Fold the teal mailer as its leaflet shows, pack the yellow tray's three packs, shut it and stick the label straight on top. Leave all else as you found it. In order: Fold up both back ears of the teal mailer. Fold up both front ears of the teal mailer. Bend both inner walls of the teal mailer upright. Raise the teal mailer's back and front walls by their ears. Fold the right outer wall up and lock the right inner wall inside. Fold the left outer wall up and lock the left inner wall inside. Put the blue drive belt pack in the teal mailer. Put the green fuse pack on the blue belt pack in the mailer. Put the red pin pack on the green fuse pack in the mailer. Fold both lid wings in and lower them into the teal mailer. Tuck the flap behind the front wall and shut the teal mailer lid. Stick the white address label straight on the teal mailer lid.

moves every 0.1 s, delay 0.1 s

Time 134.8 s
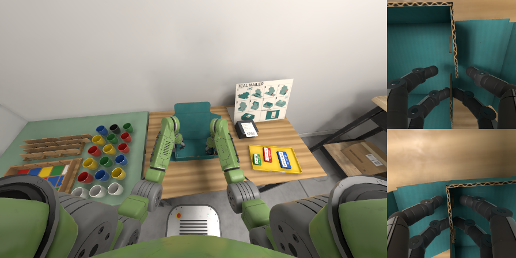C554 R530687342500600500400500496023t519481645i518520647m482508645r482494643e544628266 L471683348500600508400500496040t519529645i518472646m482493644r482507645e455632269 E500554

R500504500 L501504498495500500500
hold
hold
hold
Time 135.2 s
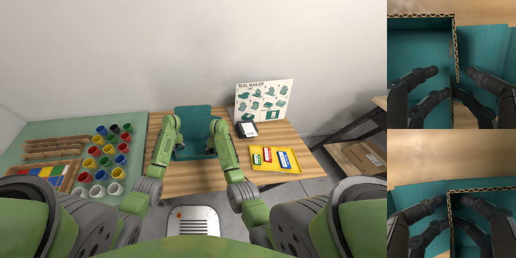C554 R530688342500600500400500496023t519481645i518520647m482508645r482494643e544629266 L471684347500600501400500496040t519529645i518472646m482493644r482507645e455631272 E500554

R499502498 L499503499
R498503498500501500500 L499503499498501499500
R498503497 L498504499
R498503496500501500500 L497504500499501500500
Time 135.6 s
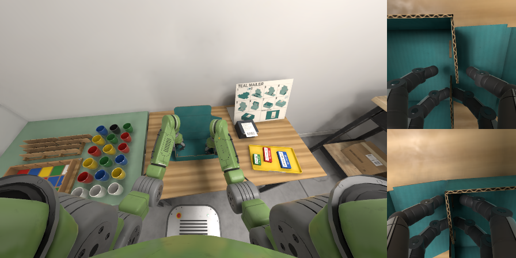C554 R529688342499600500400499497023t519481645i518520647m482508645r482494643e543629266 L471684347500600500400500497040t519529645i518472646m482493644r482507645e455631272 E500554

R497504495500501499500 L496504500499502500500
R497504494499502499500 L497505501499502500500
R497504494 L497505501
R497504495500501500500 L497505501499501500500
